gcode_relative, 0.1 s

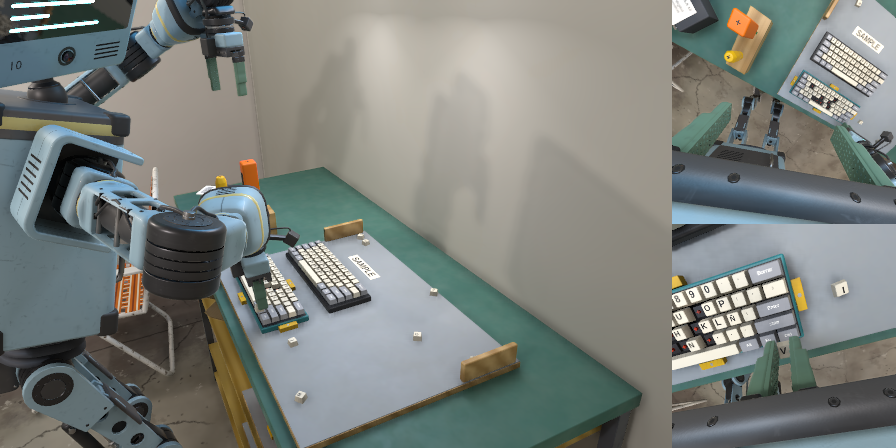R 267 -370 941, 6 -1 -100, -36 -93 -1, 13. L 426 -70 1316, 0 0 -100, 0 -100 0, 110. Base. Camera -163 -1144 1516, 58 70 -43, 75 -66 -5

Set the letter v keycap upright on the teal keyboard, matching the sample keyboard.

T1 G91 G1 X12.6 Y23.0 Z2.1 A-0.8 B-1.2 C0.7 S8.8
